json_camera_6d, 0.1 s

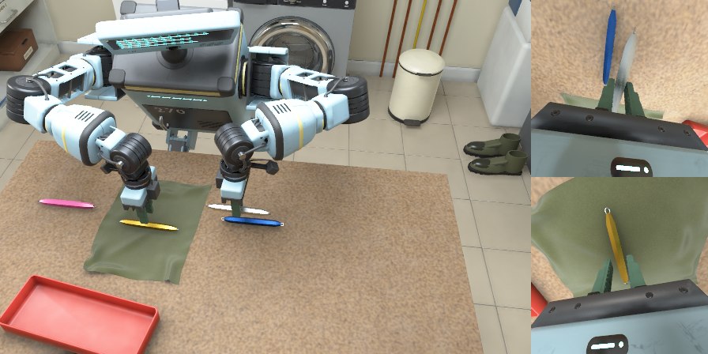R -302 94 1242, -1 71 71, 17 -70 70, 26. L -69 76 1204, -1 70 71, -16 70 -70, 19. Base. Camera 995, 1 -71 -70
{"right": {"position": [-0.302, 0.094, 1.242], "rotation": [-0.986, -0.125, 0.114, 0.169, -0.697, 0.697], "gripper": 0.026}, "left": {"position": [-0.069, 0.076, 1.204], "rotation": [0.987, 0.116, -0.108, -0.159, 0.700, -0.697], "gripper": 0.019}, "base": [0.000, 0.000, 0.000]}

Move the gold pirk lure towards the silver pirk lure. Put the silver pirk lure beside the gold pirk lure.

{"right": {"position": [-0.330, 0.069, 1.229], "rotation": [-0.987, -0.119, 0.108, 0.160, -0.698, 0.698], "gripper": 0.026}, "left": {"position": [-0.110, 0.069, 1.210], "rotation": [0.987, 0.116, -0.109, -0.159, 0.700, -0.696], "gripper": 0.008}, "base": [0.000, 0.000, 0.000]}
